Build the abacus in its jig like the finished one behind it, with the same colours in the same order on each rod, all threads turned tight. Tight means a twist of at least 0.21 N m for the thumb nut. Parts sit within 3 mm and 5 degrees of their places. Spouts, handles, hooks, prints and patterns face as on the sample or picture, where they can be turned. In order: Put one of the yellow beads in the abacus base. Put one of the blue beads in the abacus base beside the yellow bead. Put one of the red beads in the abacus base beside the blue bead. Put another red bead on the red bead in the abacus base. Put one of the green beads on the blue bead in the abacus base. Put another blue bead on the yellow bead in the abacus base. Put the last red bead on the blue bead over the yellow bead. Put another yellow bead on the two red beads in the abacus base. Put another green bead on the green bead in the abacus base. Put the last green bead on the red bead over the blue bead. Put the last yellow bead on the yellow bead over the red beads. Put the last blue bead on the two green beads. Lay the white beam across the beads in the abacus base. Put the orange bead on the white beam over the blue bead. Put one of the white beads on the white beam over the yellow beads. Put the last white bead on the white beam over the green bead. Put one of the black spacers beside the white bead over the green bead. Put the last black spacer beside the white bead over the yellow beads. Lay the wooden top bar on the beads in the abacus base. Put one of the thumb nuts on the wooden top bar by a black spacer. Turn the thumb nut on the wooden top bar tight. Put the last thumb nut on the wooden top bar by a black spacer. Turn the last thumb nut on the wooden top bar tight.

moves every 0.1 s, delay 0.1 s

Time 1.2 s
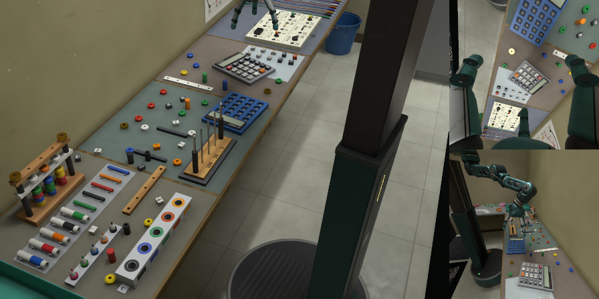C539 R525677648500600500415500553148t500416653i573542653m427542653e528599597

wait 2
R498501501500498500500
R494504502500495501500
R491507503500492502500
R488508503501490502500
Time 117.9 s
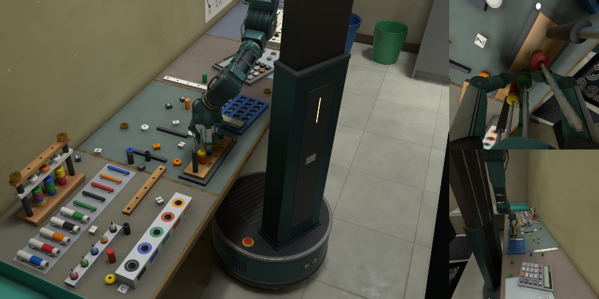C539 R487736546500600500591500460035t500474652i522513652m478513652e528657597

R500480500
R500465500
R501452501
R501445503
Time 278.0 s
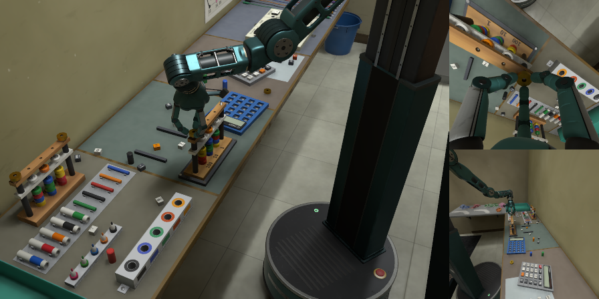C539 R477706524498600499482498402018t500481651i516509650m488507650e539642529

R501502501501444500500t500514493i479488487m519489487
R500502502501445501500t500514492i478487485m519489486
R500502502500445501500t500515492i477487485m520488486
R500502502500444500500t500516491i476486484m521488485
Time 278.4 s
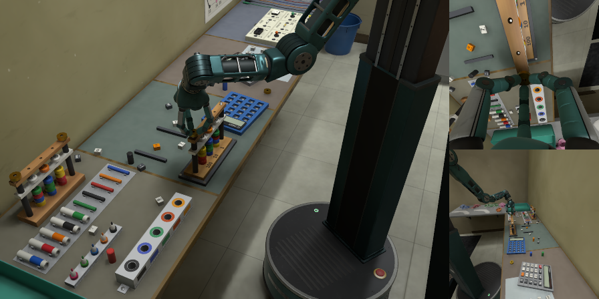C539 R477706524499600498557499418015t500485649i516509650m488507650e551651534

R500502502500444500500i475486483m522487484
R499503502500447500500t500517490i474485482m523487483
R499504502499458501500
R499506502499473501500
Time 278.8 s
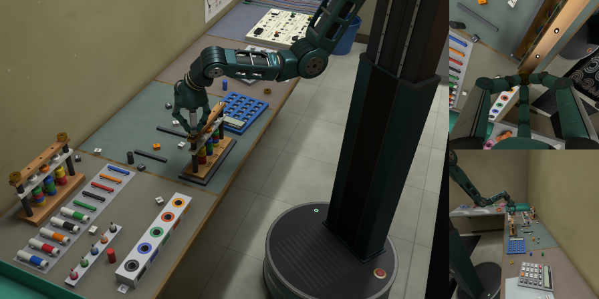C539 R477706524501600498598499480015t500485649i516509650m488507649e558655539

R499509501500494500500
R499512501500513499500
R500512501500533499500
R500512501499547499500
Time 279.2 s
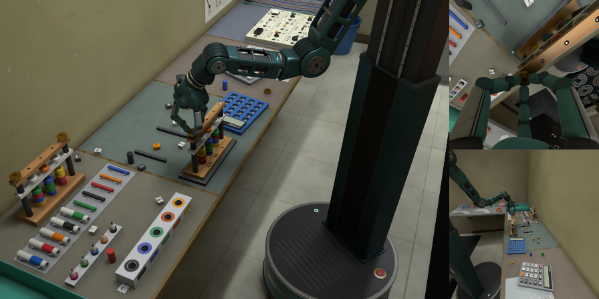C539 R477706524500600498598500482015t500485649i516509650m488507649e557655538

R499512501500555499500
R499512502500558499500
R499512502500558499500
R499512502500558499500
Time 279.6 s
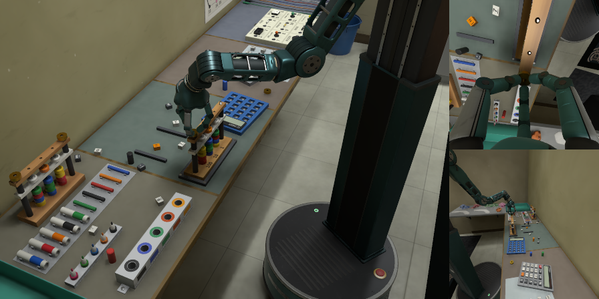C539 R477706524498600498559500420015t500485649i516509650m488507649e549650533

R500512502500557499500
R499511502500557499500
R500511502499557499500
R500511501499555499500
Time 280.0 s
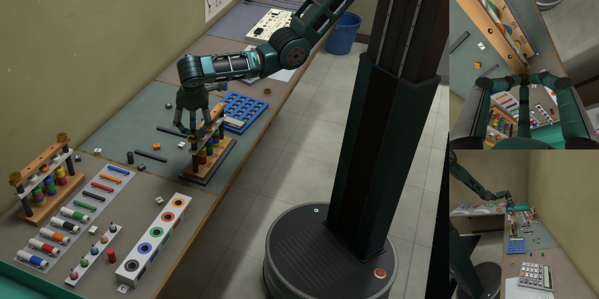C539 R477706524497600500485499401015t500485649i516509650m488507649e535639529

R500508501500544499500
R501506501500528499500
R501504500500508499500
R501502500500489499500
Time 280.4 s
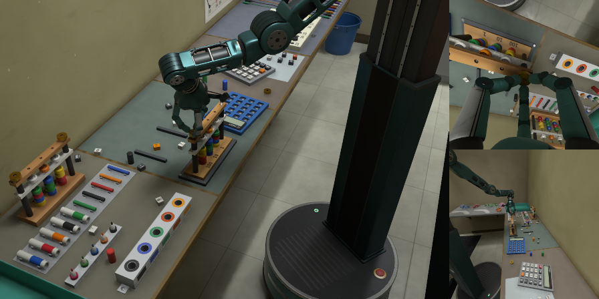C539 R477706525497600501438499421015t500485649i516509650m488507649e529632529

R501502500500468500500
R501502500500453500500
R501502500500446500500
R500502501500445500500
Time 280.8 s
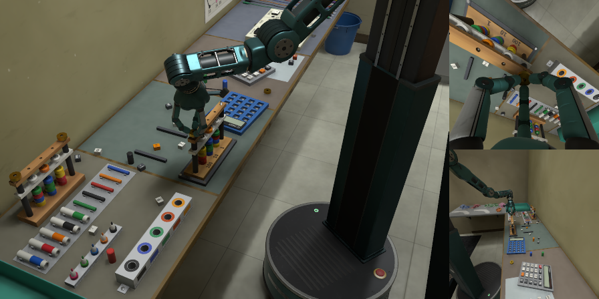C539 R477706524498600499483499402015t500485649i516509650m488507649e539642529

R500502501500444500500
R500502501500444501500
R501502502500444501500
R500502502500444501500
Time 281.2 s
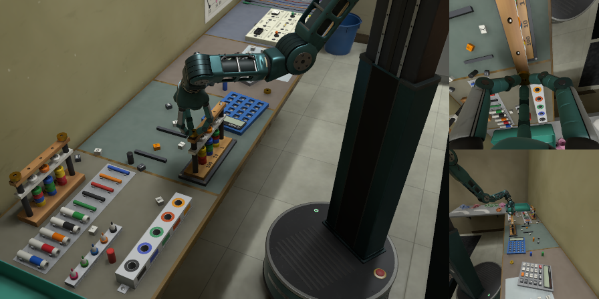C539 R477706524499600498557498418015t500485649i516509650m488507649e551651534

R500503502500444500500
R499503502500447500500
R499504502500459501500
R499507502500474501500
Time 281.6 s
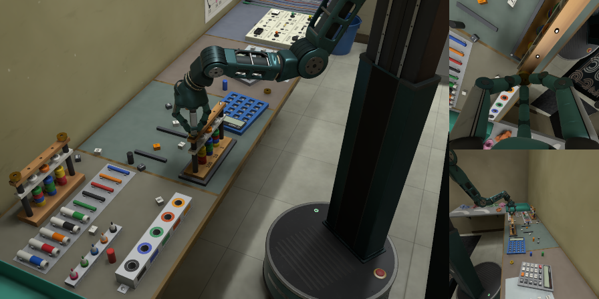C539 R478706524501600498598499480015t500485649i516509650m488507649e558655539

R499510501500494500500
R499512501499512499500
R500513501499532499500
R500513501500548499500
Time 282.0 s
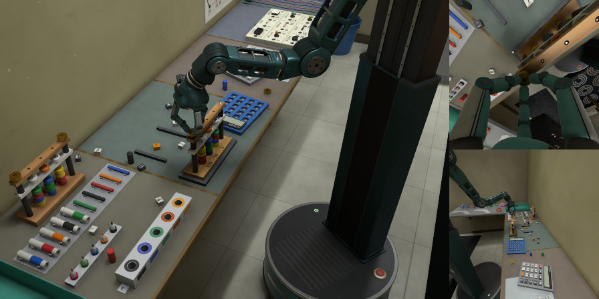C539 R477706524500600497598500482015t500485649i516509650m488507649e557655539

R499513501500556499500
R499512502500557499500
R499512502500557499500
R499512502500557499500
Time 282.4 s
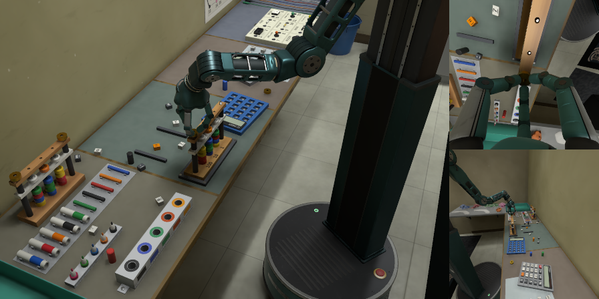C539 R477706524498600498560500420015t500485649i516509650m488507649e549650533

R499512502500558499500
R499512502499558499500
R500512501499557499500
R500511501500555499500
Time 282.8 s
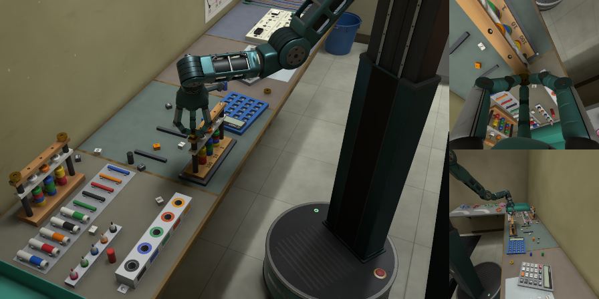C539 R477706524497600499485499401015t500485649i516509650m488507649e535639529

R500509501500543499500
R501507501500529499500
R501506500500516499500
hold
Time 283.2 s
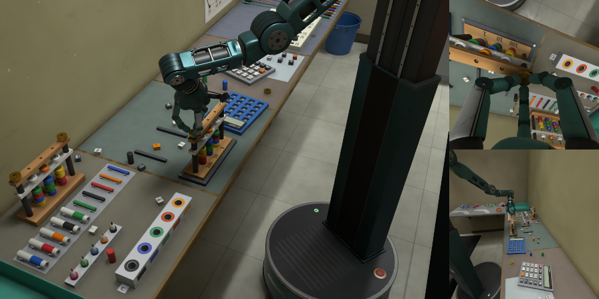C539 R477706525497600501437499422015t500485649i516509650m488507649e528631529

R501506500
hold
R501506500499499500500
R501504500500493499500
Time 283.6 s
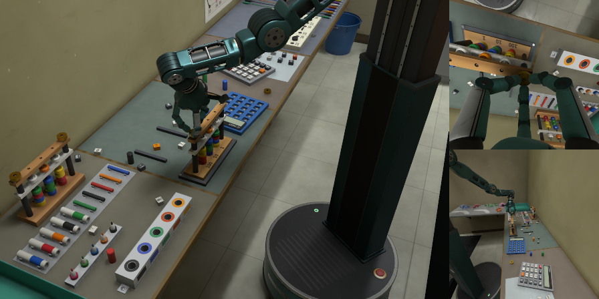C539 R477706525497600501435499424015t500485649i516509650m488507649e528631529

R501503500500483499500
R501502499500467500500
R501502500500453500500
R501502500500446500500
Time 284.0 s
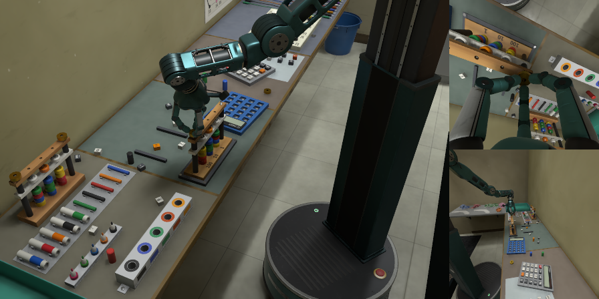C539 R477706524498600500464499407015t500485649i516509650m488507649e535639529

R501503500500444500500
R500503501500444500500
R500503502500444500500
R500503502500444500500
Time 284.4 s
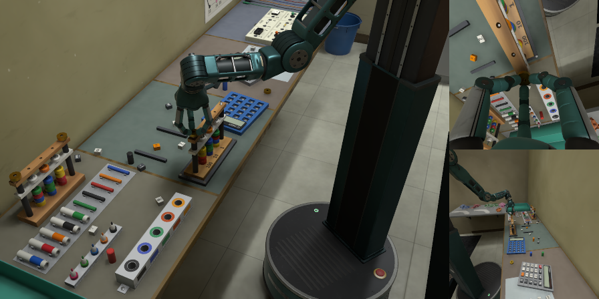C539 R477706524499600498540499408015t500485649i516509650m488507649e548649532

R500503502500444501500
R500503502500444501500
R500503502499447500500
R499505502499458500500
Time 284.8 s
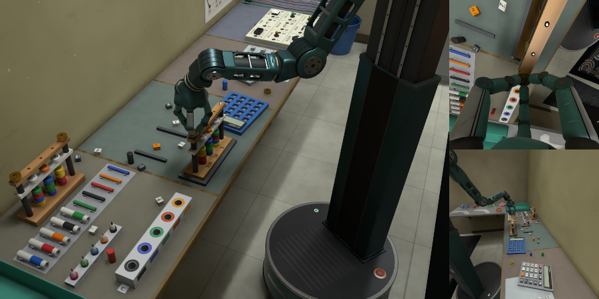C539 R478706524500600498593499464015t500485649i516509650m488507649e557655538

R498507502500474501500
R499510501500494500500
R500513501500513499500
R500513501499533499500
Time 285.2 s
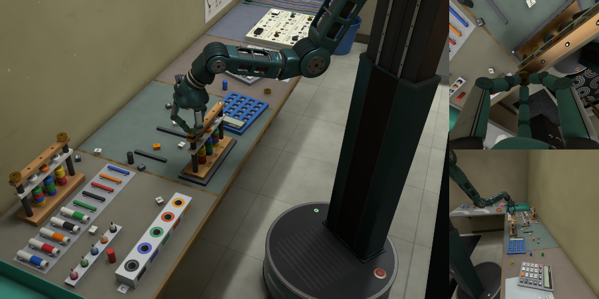C539 R477706524500600498600500491015t500485649i516509650m488507649e557655539

R500513501499547499500
R499513501500555499500
R499513501500557498500
R499513502500558499500
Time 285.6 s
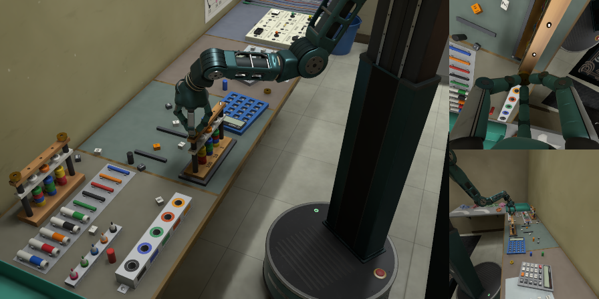C539 R477706524498600498574500433015t500485649i516509650m488507649e551652534

R499513502500558499500
R500513502500557499500
R499512502499557499500
R500512502499558499500
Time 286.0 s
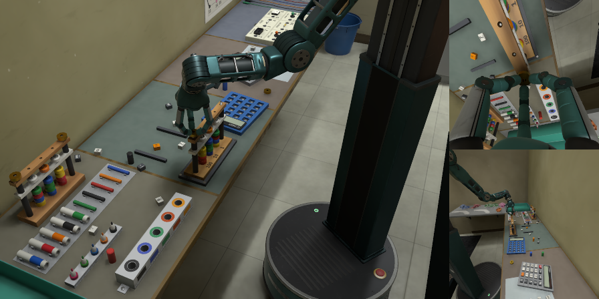C539 R477706524497600499505499400015t500485649i516509650m488507649e539642529

R500512501499555499500
R500509501500543499500
R501507501500528499500
R501505500500508499500
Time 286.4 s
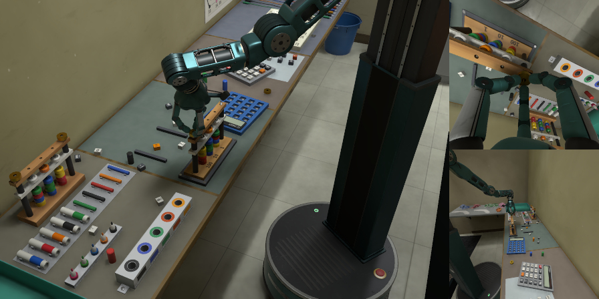C539 R477706524497600501442499418015t500485649i516509650m488507649e529632529

R501503500500489499500
R501503500499468500500
R501503500499453500500
R501503500500446500500
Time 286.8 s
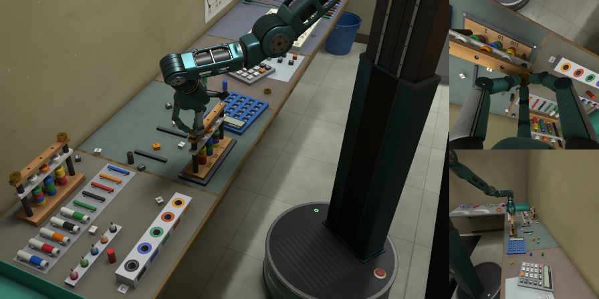C539 R477706524498600499464498407015t500485649i516509650m488507649e535639529

R500503501501445500500
R500503501500444500500
R500503502500444500500
R500503502500444501500
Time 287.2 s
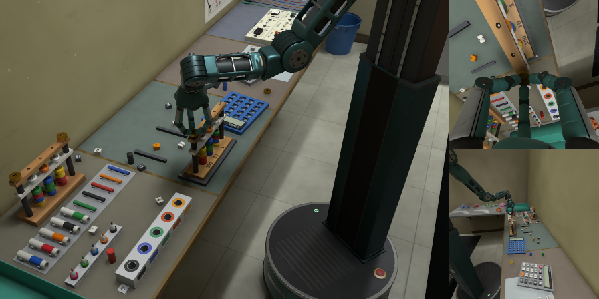C539 R477706524499600498540499408015t500485649i516509650m488507650e548649532

R500503502500444501500
R500504502500444500500
R500504502500447500500
R499505502500458500500
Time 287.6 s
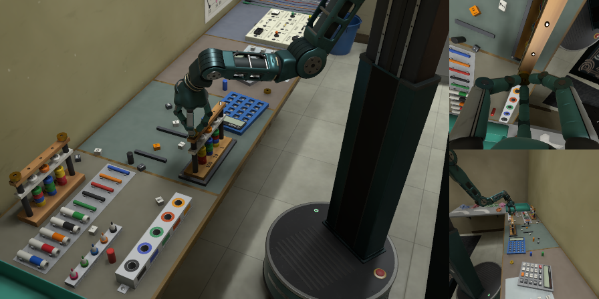C539 R477706524501600498593499464015t500485649i516509650m488507649e557655538

R499508502499473500500
R499510501499494500500
R500513501500513500500
R500514500500533499500
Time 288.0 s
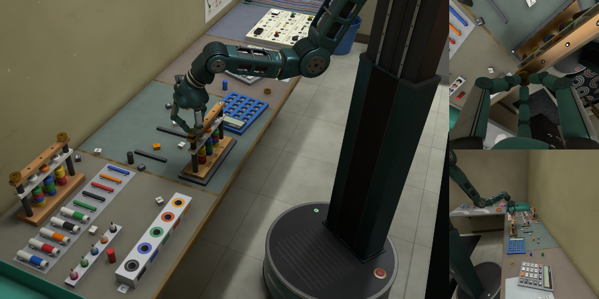C539 R477706524500600498600500491015t500485649i516509650m488507649e558655539

R500514501500548498500
R499513501500555498500
R499513502500557499500
R499513502499557499500
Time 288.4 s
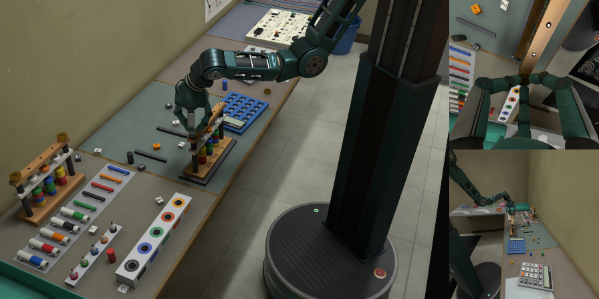C539 R477706524499600498574500433015t500485649i516509650m488507649e551652534

R500513502499558499500
R500513502500558499500
R499513502500558499500
R499513501499557498500
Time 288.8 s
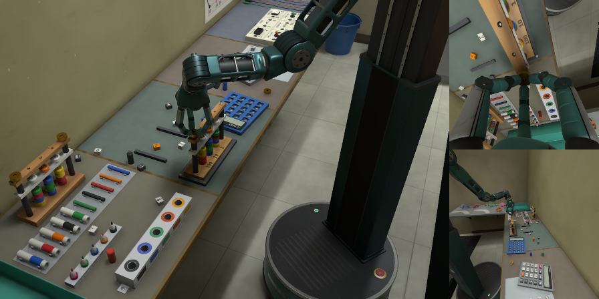C539 R477706524497600499505499400015t500485649i516509650m488507649e539642529

R500512501499555499500
R500510501500543499500
R501507501500529499500
R501507500500516499500
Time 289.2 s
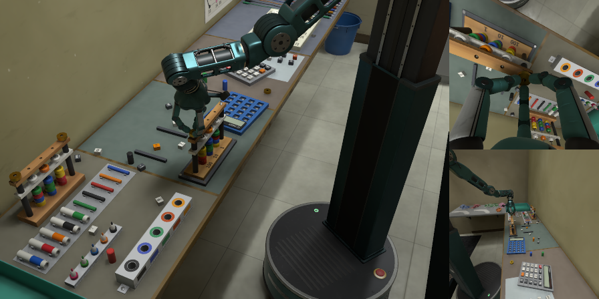C539 R477706524497600501442499418015t500485649i516509650m488507649e528632529

hold
R501507500
hold
R501507500499499499500
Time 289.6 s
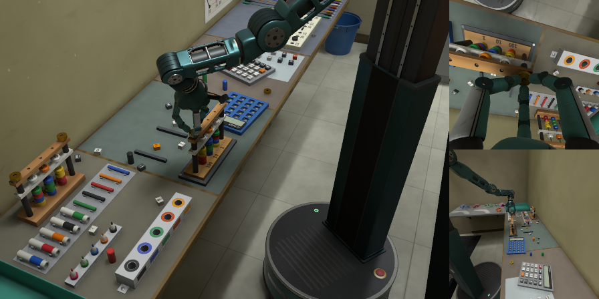C539 R477706525497600501435499424015t500485649i516509650m488507649e527631529

R501505500500493499500
R501503500500483500500
R501503500500467500500
R501503500499453500500
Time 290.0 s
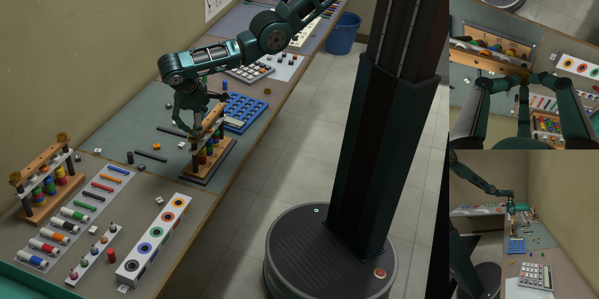C539 R477706524498600500449499414015t500485649i516509650m488507650e532636529

R501503500500446500500
R501503500500445500500
R500504501500444500500
R500504502500444500500
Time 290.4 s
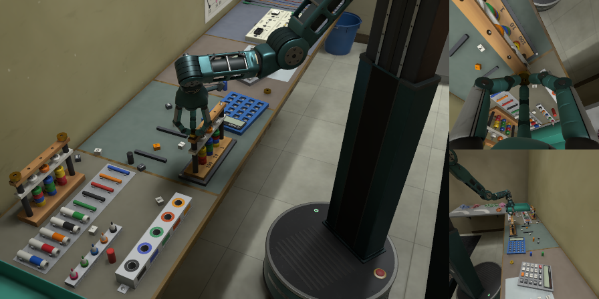C539 R477706524499600498521499402015t500485649i516509650m488507650e545647531

R500504502500444501500
R500504502500444501500
R500504502500444500500
R499504502500447500500
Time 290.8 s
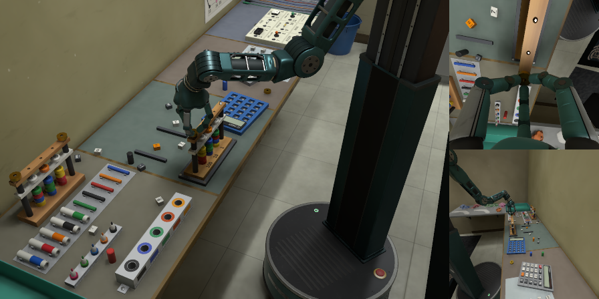C539 R477706524500600498585499447015t500485649i516509650m488507650e555654537

R499506502500458500500
R499508501499473500500
R499511501499494500500
R500513501499513500500
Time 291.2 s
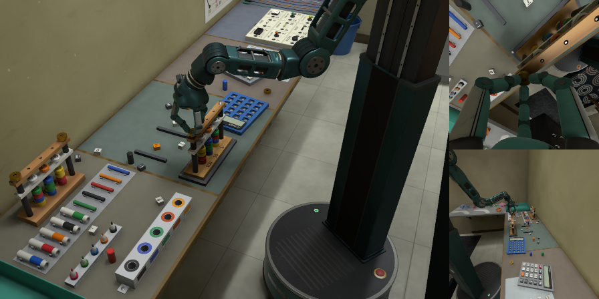C539 R477706524500600498600500495015t500485649i516509650m488507649e558655540

R500514500500533499500
R500514501500548498500
R499514501500556498500
R499514502500557498500
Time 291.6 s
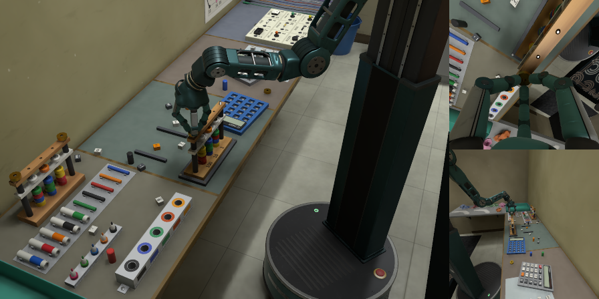C539 R477706524499600498586500449015t500485649i516509650m488507649e554653536

R499514502500557499500
R500514502499557499500
R500513502499558499500
R499513502499558499500
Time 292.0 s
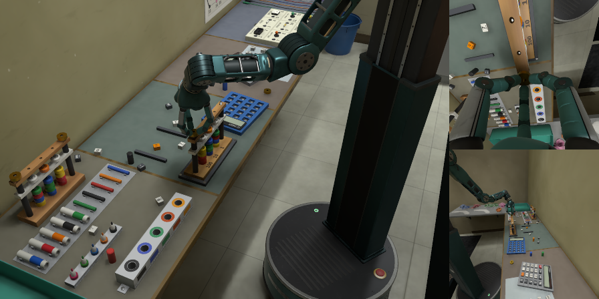C539 R477706524497600498524499403015t500485649i516509650m488507650e543645530

R499513501500557498500
R500513501500555498500
R500510501500543499500
R501508501499528499500
